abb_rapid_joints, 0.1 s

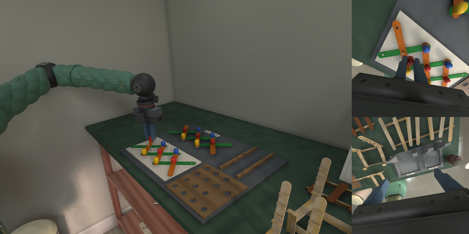R joints -19 123 23 104 120 -83 25, 678 -510 255, 0 0 -100, 0 -100 0, 110. L joints 110 61 -108 124 -82 84 -94, 628 283 68, 0 0 -100, 42 -91 0, 17. Torso joints 463. Base. Camera 309 -445 422, 49 80 -34, 83 -54 -9
T_ROB_R: MoveAbsJ [-19.3,123.0,22.9,104.3,120.1,-82.6,24.6], vmax, fine, tool0;
T_ROB_R: g_MoveTo 110.0;
T_ROB_L: MoveAbsJ [110.2,61.4,-108.0,124.1,-82.5,84.2,-94.2], vmax, fine, tool0;
T_ROB_L: g_MoveTo 16.6;
Set_torso [463.4];
Set_base [0.0,0.0,0.0];

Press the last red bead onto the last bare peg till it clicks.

T_ROB_R: MoveAbsJ [-19.4,123.1,22.9,104.2,120.1,-82.5,24.6], vmax, fine, tool0;
T_ROB_L: MoveAbsJ [109.6,63.7,-108.4,124.6,-83.6,84.5,-95.8], vmax, fine, tool0;
T_ROB_L: g_MoveTo 0.0;
Set_base [-0.1,0.1,0.0];
